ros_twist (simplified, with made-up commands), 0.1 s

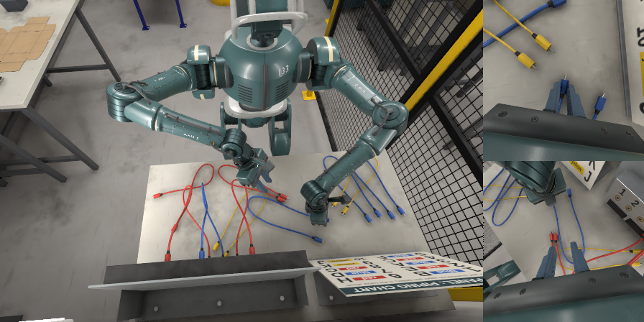R 441 -24 179, 23 44 -87, 88 -47 0, 28. L 523 190 19, 14 37 -92, 95 -32 1, 14. Base. Camera 750 -108 887, -49 1 -87, 7 100 -2

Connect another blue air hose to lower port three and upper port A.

right_twist: {linear: {x: 0.000, y: 0.000, z: 0.000}, angular: {x: 0.00, y: 0.00, z: 0.00}}
right_gripper: {position: 0.028}
left_twist: {linear: {x: -0.064, y: 0.005, z: 0.088}, angular: {x: -0.17, y: -0.52, z: 0.13}}
left_gripper: {position: 0.000}
cmd_vel: {linear: {x: 0.000, y: 0.000}, angular: {z: 0.00}}
